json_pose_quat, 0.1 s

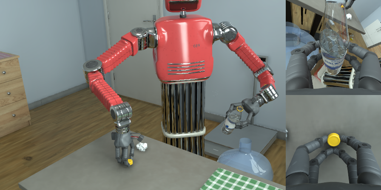R 568 -370 759, 0 1 -100, 93 -38 0, 24, tips 19 -19 146, 18 21 146, -18 4 146, -18 -6 145. L 387 172 813, 25 -86 -45, -72 -48 51, 47, tips 18 32 145, 18 -31 146, -18 -32 146, -18 34 146. Camera 1725 -357 1521, -93 6 -37, 9 99 -6
{"right": {"position": [0.568, -0.370, 0.759], "rotation": [0.001, -0.830, -0.558, -0.003], "gripper": 0.024, "thumb": [0.019, -0.019, 0.146], "index": [0.018, 0.021, 0.146], "middle": [-0.018, 0.004, 0.146], "ring": [-0.018, -0.006, 0.145]}, "left": {"position": [0.387, 0.172, 0.813], "rotation": [0.424, 0.803, -0.285, 0.306], "gripper": 0.047, "thumb": [0.018, 0.032, 0.145], "index": [0.018, -0.031, 0.146], "middle": [-0.018, -0.032, 0.146], "ring": [-0.018, 0.034, 0.146]}}

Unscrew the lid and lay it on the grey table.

{"right": {"position": [0.567, -0.371, 0.755], "rotation": [0.000, -0.829, -0.559, -0.002], "gripper": 0.025, "index": [0.018, 0.022, 0.146], "middle": [-0.018, 0.005, 0.146], "ring": [-0.018, -0.006, 0.144]}, "left": {"position": [0.386, 0.171, 0.814], "rotation": [0.424, 0.804, -0.285, 0.305], "gripper": 0.032, "thumb": [0.018, 0.004, 0.136], "index": [0.018, 0.013, 0.126], "middle": [-0.018, 0.011, 0.127], "ring": [-0.018, -0.010, 0.128]}}
